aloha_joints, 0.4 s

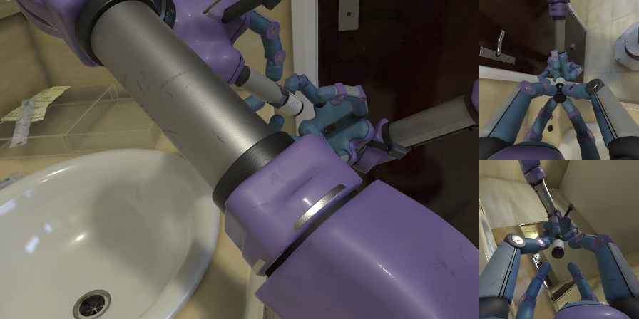R joints 23 -7 33 -111 135 52, 519 38 909, 0 76 64, 69 -46 55, 58, tips 0 -38 179, 39 0 179, 0 39 179, -39 0 178. L joints 15 12 105 119 -135 62, 522 116 973, -2 -78 -63, -97 18 -18, 20, tips 0 22 176, 19 0 176, 0 -18 176, -20 0 176. Camera 202 471 1161, 62 -58 -53, -72 -68 -11
[0.262, 0.218, 1.827, 2.074, -2.363, 1.075, 0.10, 0.000, 0.022, 0.176, 0.019, 0.000, 0.176, 0.000, -0.018, 0.176, -0.020, 0.000, 0.176, 0.393, -0.127, 0.571, -1.937, 2.361, 0.908, 0.30, 0.000, -0.038, 0.179, 0.039, 0.000, 0.179, 0.000, 0.039, 0.179, -0.039, 0.000, 0.178]

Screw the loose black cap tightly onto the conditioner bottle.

[0.245, 0.157, 1.818, 2.008, -2.363, 1.045, 0.02, 0.000, 0.005, 0.166, -0.006, -0.001, 0.159, 0.000, 0.006, 0.160, 0.006, 0.001, 0.159, 0.393, -0.127, 0.572, -1.937, 2.361, 0.909, 0.09, 0.000, -0.018, 0.179, 0.018, 0.000, 0.179, 0.000, 0.018, 0.179, -0.019, 0.000, 0.179]
